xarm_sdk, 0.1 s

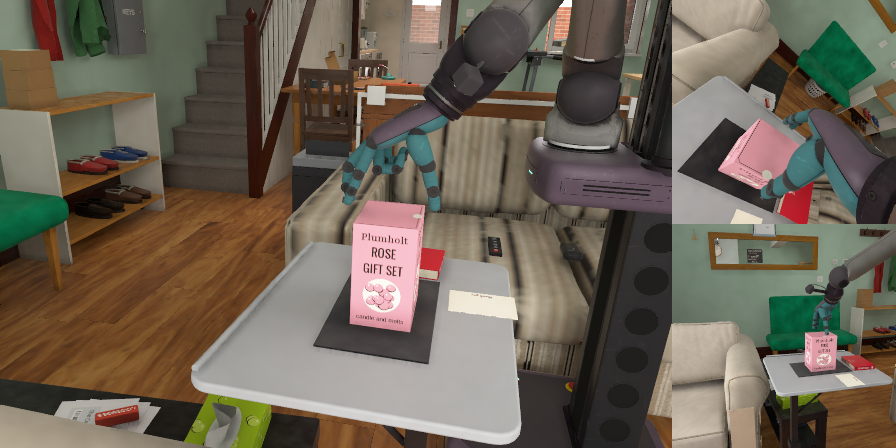R 382 462 487, 0 0 -100, 100 -1 0, 96, tips 15 -12 123, 24 106 124, 7 106 125, -10 40 66, -21 39 59. Camera 299 1162 698, 21 -92 -34, -97 -23 2
arm.set_servo_cartesian([381.8, 462.3, 486.6, 179.9, 0.1, 89.6])
arm.set_gripper_position(850)
arm.move_thumb(15.1, -12.2, 122.7)
arm.move_index(24.1, 106.3, 124.1)
arm.move_middle(6.7, 106.3, 125.4)
arm.move_ring(-9.9, 39.9, 66.0)
arm.move_little(-21.4, 39.0, 59.4)

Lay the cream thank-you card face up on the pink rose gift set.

arm.set_servo_cartesian([381.4, 462.3, 498.4, 180.0, 0.2, 89.5])
arm.move_thumb(14.8, -12.3, 122.9)
arm.move_index(24.0, 106.3, 124.3)
arm.move_middle(6.6, 106.4, 125.2)
arm.move_ring(-10.0, 39.9, 65.2)
arm.move_little(-20.7, 39.1, 58.9)
